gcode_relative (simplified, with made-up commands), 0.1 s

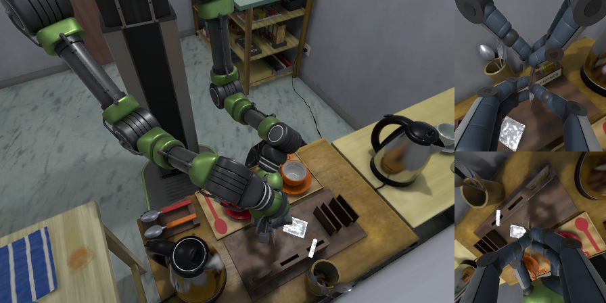R 649 171 202, 4 16 -99, -45 -88 -17, 0, tips 0 -7 144, 12 8 146, -12 7 146. L 629 191 150, 85 -14 -50, -34 -88 -32, 0, tips 0 10 143, 12 -8 145, -12 -5 145. Base. Camera 871 -9 865, -58 18 -80, 33 94 -3

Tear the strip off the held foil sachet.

T1 G91 G1 X-0.4 Y-1.4 Z5.2
T2 G91 G1 X-6.6 Y3.5 Z0.0
